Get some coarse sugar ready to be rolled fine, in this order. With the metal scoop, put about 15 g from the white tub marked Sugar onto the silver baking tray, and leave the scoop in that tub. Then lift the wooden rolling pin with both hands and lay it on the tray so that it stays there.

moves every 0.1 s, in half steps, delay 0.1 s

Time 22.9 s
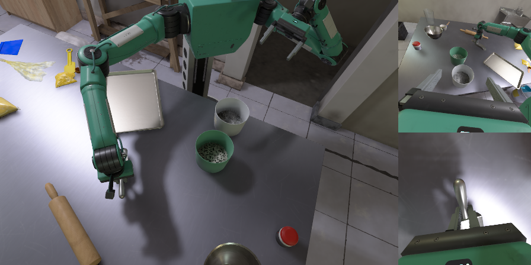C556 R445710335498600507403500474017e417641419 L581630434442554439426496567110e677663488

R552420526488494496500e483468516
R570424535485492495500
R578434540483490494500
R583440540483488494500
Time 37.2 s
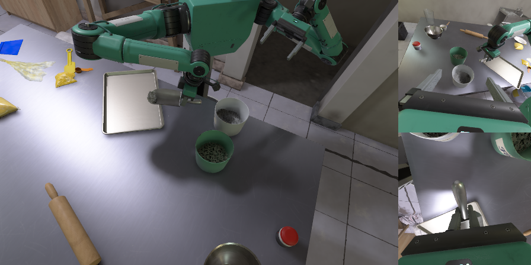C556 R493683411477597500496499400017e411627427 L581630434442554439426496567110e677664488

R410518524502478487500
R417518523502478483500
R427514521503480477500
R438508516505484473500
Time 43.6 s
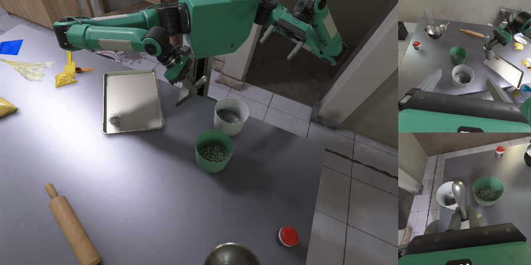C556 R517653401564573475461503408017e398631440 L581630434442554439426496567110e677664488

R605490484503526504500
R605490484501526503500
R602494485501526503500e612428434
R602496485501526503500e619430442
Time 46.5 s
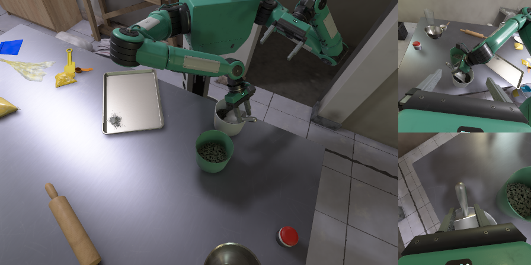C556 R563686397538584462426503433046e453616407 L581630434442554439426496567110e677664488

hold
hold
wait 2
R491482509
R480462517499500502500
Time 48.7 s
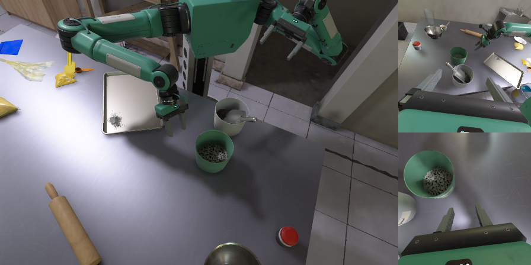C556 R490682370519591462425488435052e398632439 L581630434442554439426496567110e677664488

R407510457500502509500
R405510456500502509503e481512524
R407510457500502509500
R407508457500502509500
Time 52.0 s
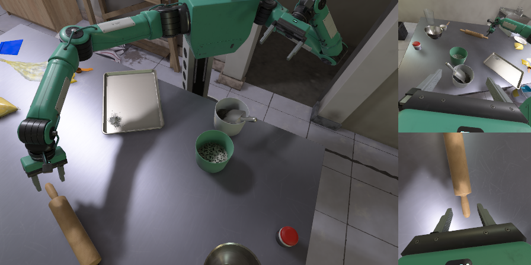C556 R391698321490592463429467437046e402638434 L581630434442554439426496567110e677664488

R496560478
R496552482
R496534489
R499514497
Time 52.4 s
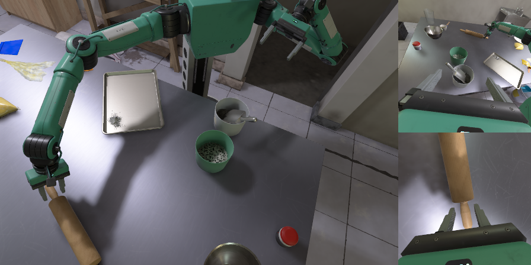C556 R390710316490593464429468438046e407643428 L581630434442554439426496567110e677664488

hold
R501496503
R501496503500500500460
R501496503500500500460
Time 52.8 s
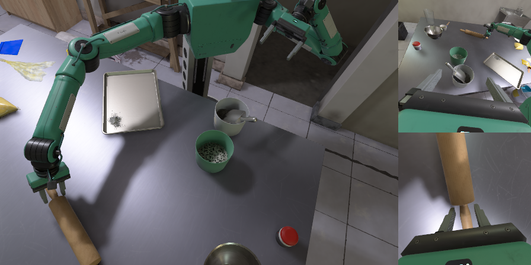C556 R390712316490593463429468438044e407643427 L581630434442554439426496567110e677664488

R501496503500500500466
hold
R503496504
hold
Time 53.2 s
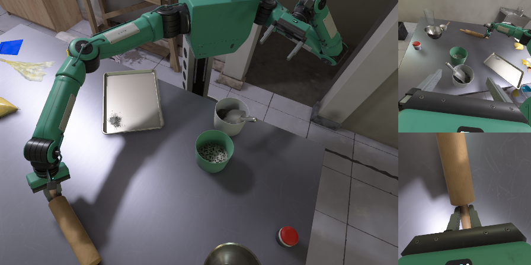C556 R390712316490593464429468438021e407643427 L581630434442554439426496567110e677664488

hold
R505496512500494500500 L487512495500502496495
R510496521500488500500 L468526488500504491490
R515496532500480500500 L446540479501508485500
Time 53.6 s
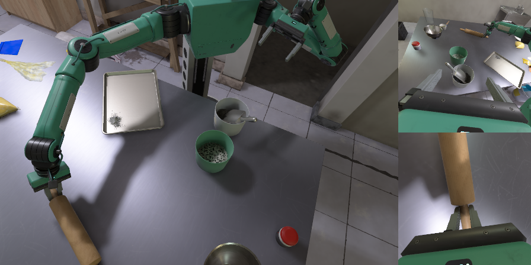C556 R391712317491592463431468435022e405643429 L577633432443556440427498568100e675664485

R521496542500474500500 L431552472501510480495
R525498548500470500500 L427558467500512478500
R526498551502468501500 L429558468500512478495
R527500552504468500500 L427558467500510478500
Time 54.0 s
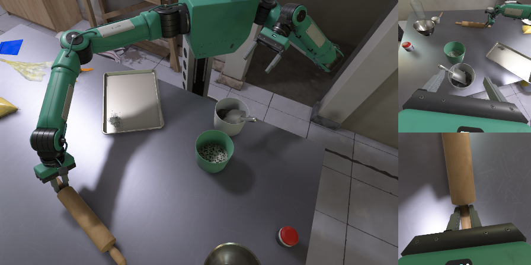C556 R395711326498592460445466424022e396643440 L561646425448566445433509574090e664663472

R527500552504468500500 L425558466500510478495
R525500553504466502500 L427558467500510478500
R525500553504466502500 L427558467500510478495
R524500550503470499500 L428556466500512478500
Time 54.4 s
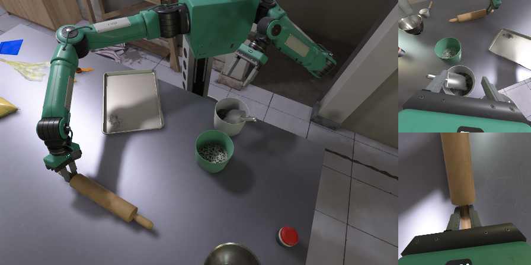C556 R400711337507592462465467412022e389646450 L544659417456574449442520579080e649662460

R524500550503470499500 L428556466500512478495
R524500550502470501500 L428558466502510479500
R524502550500470500500 L427558467502510479495
R522502549501472498500 L429556468499510479500
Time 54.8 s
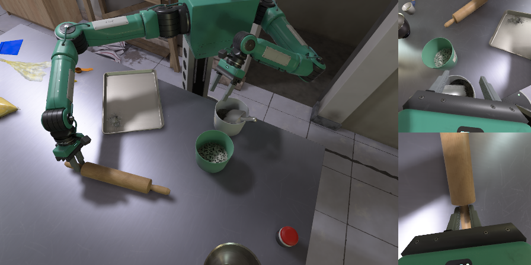C556 R405711347515592465486466407021e385648459 L528672408466582454453528584070e632660451

R523502552503472499500 L428556466499512479495
R524502550503470499500 L428554466500512478500
R524502550503470499500 L426556465500510478495
R520502548502472501500 L428556466501510480500
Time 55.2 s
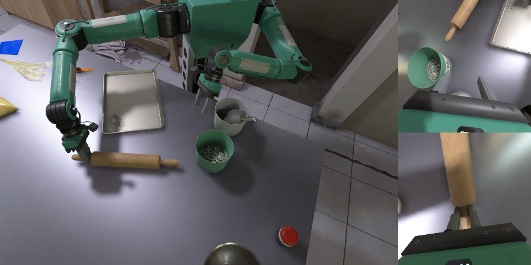C556 R410711358523592469508467406021e382651467 L511686400477587457466534588060e613658445

R519502546502474501500 L431552467501510480500
R515502537503480499500e497510514 L446540475499508484500
R511502526503486499500e500510504 L462526483499506488500
R508502515 L482512491
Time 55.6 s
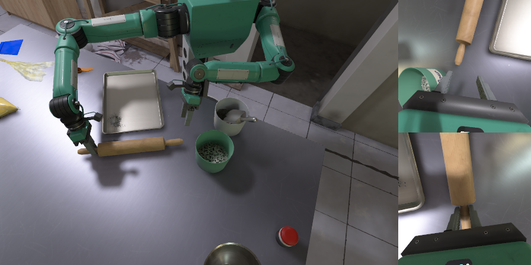C556 R413711365527592473522467408021e380653472 L499695394485590459477538590060e596657443

R504502506502498501500
L503498504
hold
hold
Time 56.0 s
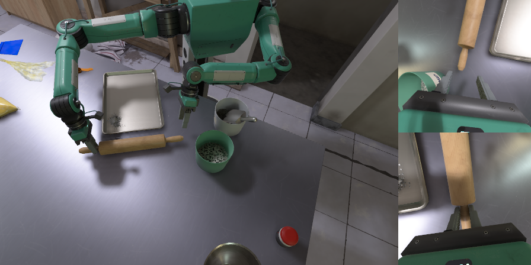C556 R413711366527593474523467408021e380653472 L498696394485590459477538590060e596657443

hold
hold
hold
L503496504
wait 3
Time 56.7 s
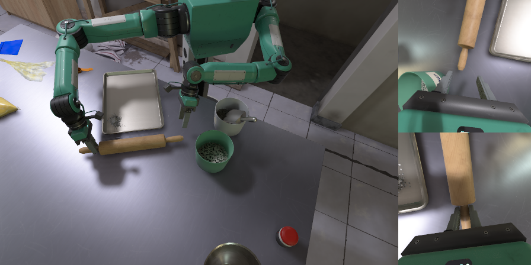C556 R413711366527593474523467408021e380653472 L499696394485590459477538590060e596657443

hold
hold
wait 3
L501500503500502500491
L498508495
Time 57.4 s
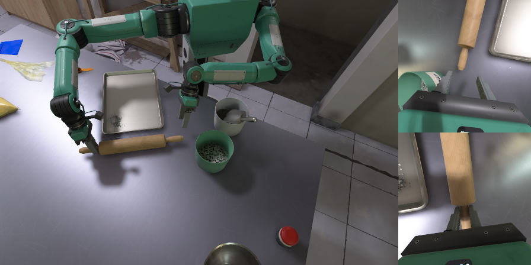C556 R413711366527593474523467408021e380653472 L498696394485590459478538590051e596657443

L497520485500504500491
L493534474500506500500
L490544466500506500500
L491546469500506500500
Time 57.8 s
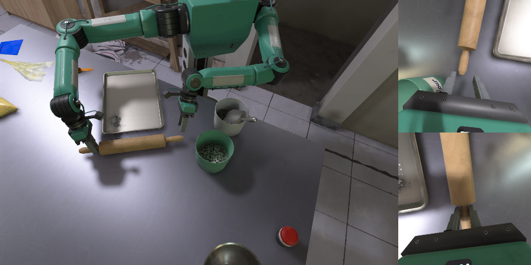C556 R413711366527593474523467408021e380653472 L497703388484590460481537591042e593660443

L491542478
L494532486
L497522492
L500510496
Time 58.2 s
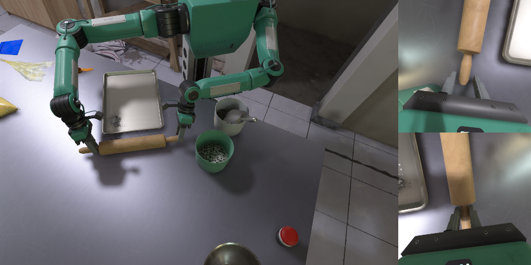C556 R413711366527593474523467408021e380653472 L495711384483590460482537591042e590664444

L500502500
hold
L501498503500500500460
L501498503500500500460
L501498503500500500460
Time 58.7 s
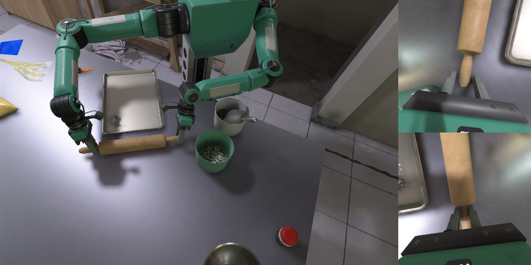C556 R413711366527593474523467408021e380653472 L495712383483590460482537591032e590664444

L501498503500500500475
hold
hold
hold
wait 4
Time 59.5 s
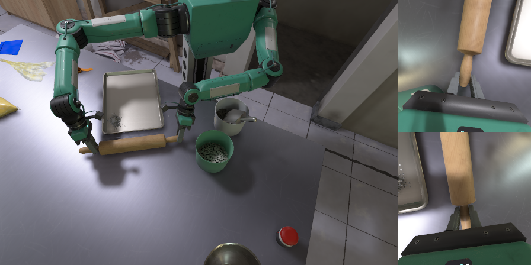C556 R413711366527593474523467408021e380653472 L495712383483590460482537591025e590664444

R501500503 L501494503
R501484503 L501480503
R500462504 L501458503e494490499
R500432513500502500500 L502430505499502502500e497474496
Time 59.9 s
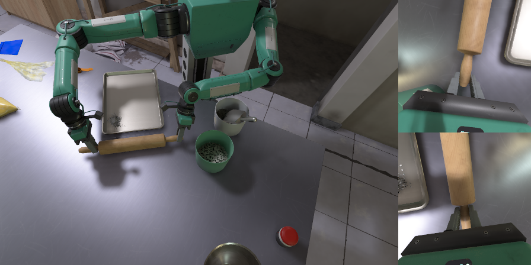C556 R413708366527593475523468408021e380653472 L495708383484590460483537591025e589663443

R498412526500506500500 L502414510499506502500e498462495
R495418554500514500500 L499420515499514502500
R492438577500520500500 L497440519498520499500
R490462594498524499500e491540579 L494464521500526500500
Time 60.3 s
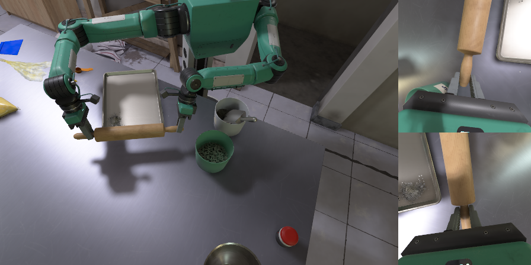C556 R412692376524593472513468406021e378658482 L495692385480590462492537592025e591655443

R490480603500526500500e496546588 L491482522499528502500
R494490605500526500500e501548595 L488492523499528502500
R498494606501528498500e507542598 L486496524500528500500
R498496606501528498500e512538596 L481498524500528500500
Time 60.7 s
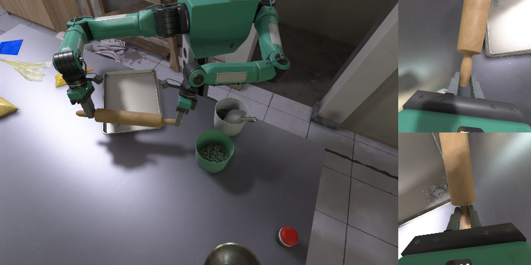C556 R409690399517593467493467406021e379668503 L492690390472590467512537592025e593655443

R499496607501528498500e517536598 L478498525499528502500
R501496608500528500500e524532595 L475496528499528502500
R504498607500526500500e530528596 L475498528502528501500
R507502606501526498500e537528595 L470504528502530501500
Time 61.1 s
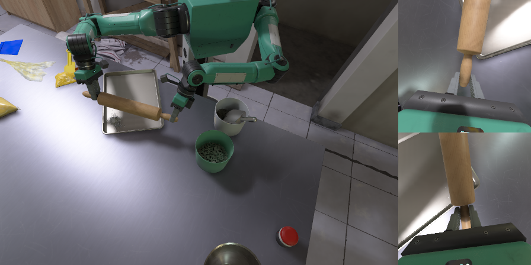C556 R408690422509593463472467410021e384676525 L487690395466590474532537587025e592657443

R509512601501528498500e544528599 L468514528499528502500
R509540583501522498500e550530591 L474538525499522502500
R509564563501516498500e549520581 L478562520499516502500
R506564532e521450569 L487564512499508502500
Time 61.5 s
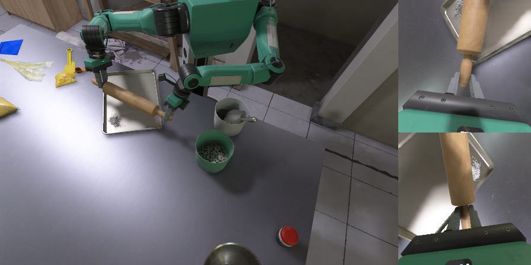C556 R409698440503593462457467416021e395682546 L482698399462590481547537580025e589662443

R505552512501502498500e496396547 L495554506
R504540504e490408524 L497540505
R504532502e493450510 L498532504
R504524502e494470499 L500522504
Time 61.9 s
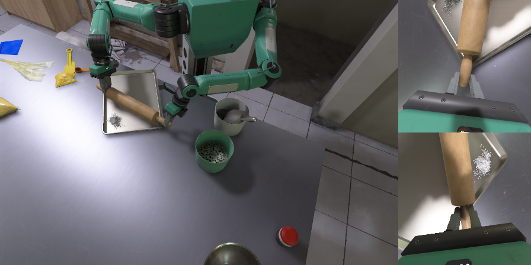C556 R409708441502593462455467417021e394665554 L481709399461590482548537579025e589667444

R504516502e493474496 L500514504
R504508502e494482495 L498506504
Re494488495
hold
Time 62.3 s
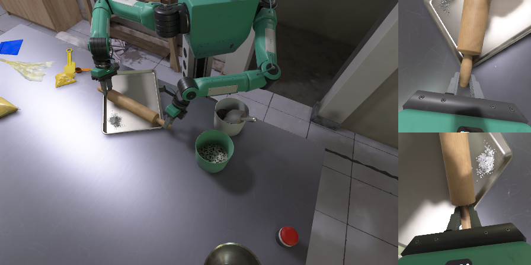C556 R409710441502593462455467417021e394662554 L481711400461590481548537579025e589668445

hold
hold
hold
hold
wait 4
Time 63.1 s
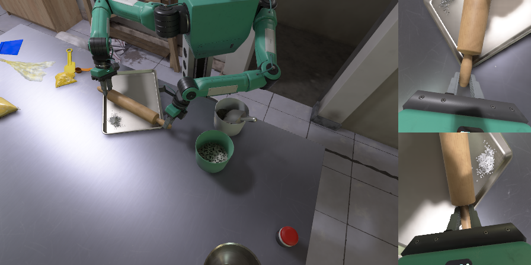C556 R409710441502593462455467417021e394661554 L481711399461590481548537579025e589668445

R502500501500498500521 L498502504500500500517
hold
hold
L501498503
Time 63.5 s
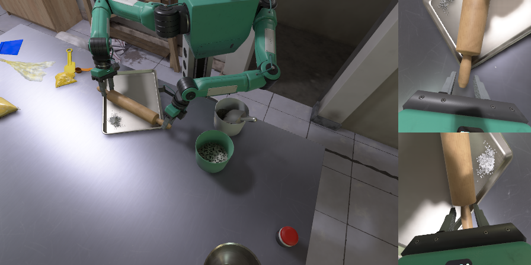C556 R410711441503593462456467416042e394661554 L481711400461590481548537579042e588669445

L503496504
R501486507 L507488504
R501472512e498444504 L512474506
R501452512e496416503 L519454512
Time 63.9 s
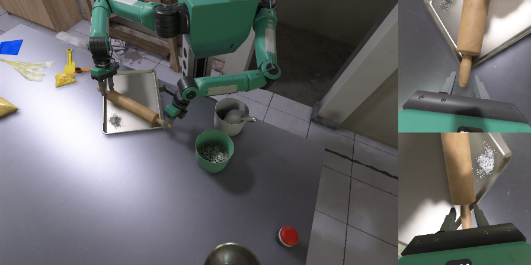C556 R409708442503593463456468416042e394656555 L482708400461590481548537579042e590667444

R504432506500500500508e496438500 L526438515499500502509
R504420493e489468486 L527426514e513486496
R505416478500500500510e480478469 L521418511500500500517e516458495
R503420472e475482460 L515420510e514444494
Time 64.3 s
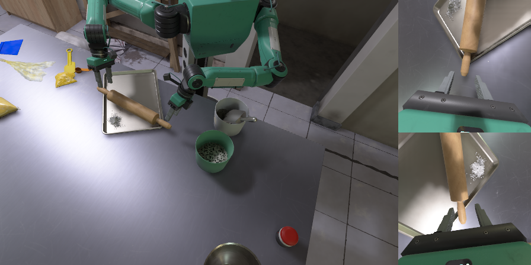C556 R410691440503593463456468416060e391646552 L487693403461590481548538579059e595661443

R503424472500500500508 L513420509500500500509e503454495
R505436478 L512434508
R505452485 L508452506
R502472492498500499500 L504474504
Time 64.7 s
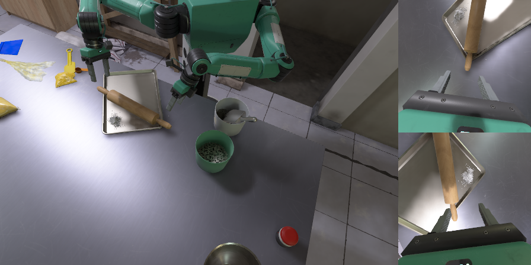C556 R411678435502593463456468416068e387642545 L489679404461590481548537579068e597653442

hold
hold
hold
hold
hold
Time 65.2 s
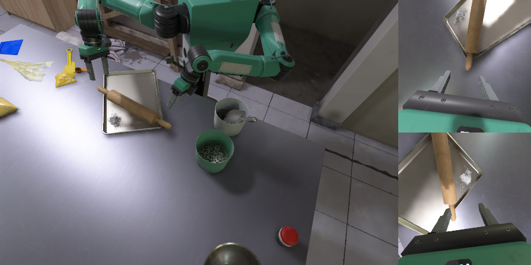C556 R411677435503593463456468416068e387642544 L489678404461590481548537579068e597652442

hold
hold
hold
hold
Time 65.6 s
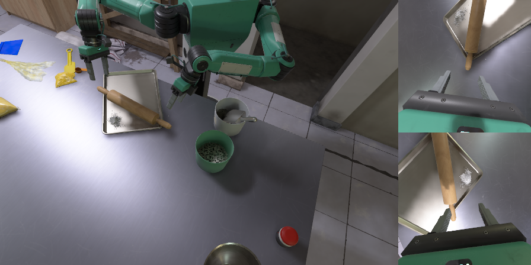C556 R410677435503593463456468416068e387642544 L489678404461590481548537579068e597652442

hold
hold
hold
hold
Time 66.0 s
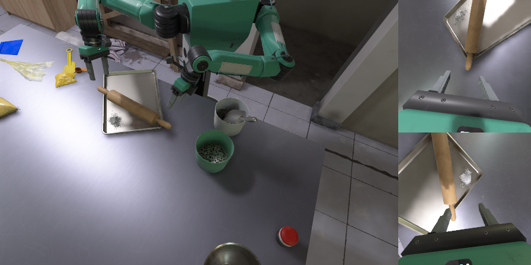C556 R410677435503593463456468416068e387642544 L489678404461590481548537579068e597652442

hold
hold
hold
hold
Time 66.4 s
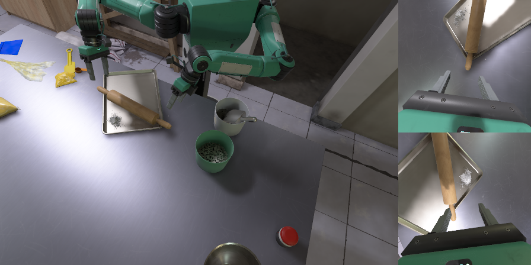C556 R410677435503593463456468416068e387642544 L489678404461590481548537579068e597652442

done
